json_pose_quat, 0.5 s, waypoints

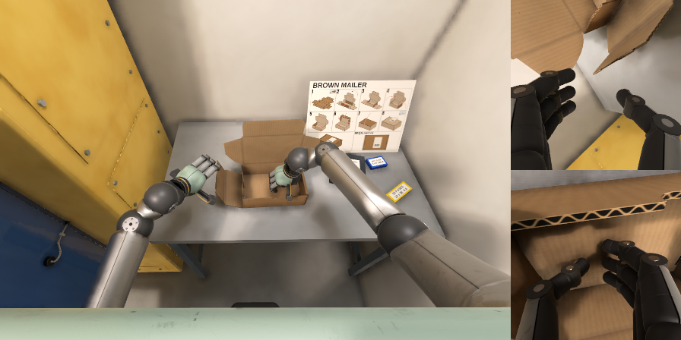R 602 -97 874, 22 16 -96, -7 99 15, 14, tips 0 -17 145, 23 17 147, 0 15 147, -23 15 147. L 560 162 1020, 75 -26 -60, -38 57 -73, 50, tips 0 35 145, 23 -33 146, 0 -33 147, -23 -33 147. Base. Head 0 54. Camera 121 2 1644, 58 0 -81, 0 -100 0
{"right": {"position": [0.602, -0.097, 0.874], "rotation": [0.115, -0.026, 0.990, 0.078], "gripper": 0.014, "thumb": [0.000, -0.017, 0.145], "index": [0.023, 0.017, 0.147], "middle": [0.000, 0.015, 0.147], "ring": [-0.023, 0.015, 0.147]}, "left": {"position": [0.560, 0.162, 1.020], "rotation": [0.328, -0.353, 0.823, -0.301], "gripper": 0.050, "thumb": [0.000, 0.035, 0.145], "index": [0.023, -0.033, 0.146], "middle": [0.000, -0.033, 0.147], "ring": [-0.023, -0.033, 0.147]}, "base": [0.000, 0.000, 0.000], "head": [-0.002, 0.949]}

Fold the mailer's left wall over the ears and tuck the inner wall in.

{"right": {"position": [0.600, -0.101, 0.858], "rotation": [0.120, -0.030, 0.989, 0.075], "gripper": 0.015, "thumb": [0.000, -0.018, 0.145], "index": [0.023, 0.019, 0.151], "ring": [-0.023, 0.016, 0.147]}, "left": {"position": [0.569, 0.184, 0.973], "rotation": [0.199, -0.590, 0.708, -0.333], "gripper": 0.051}, "base": [0.000, 0.000, 0.001], "head": [-0.004, 0.950]}
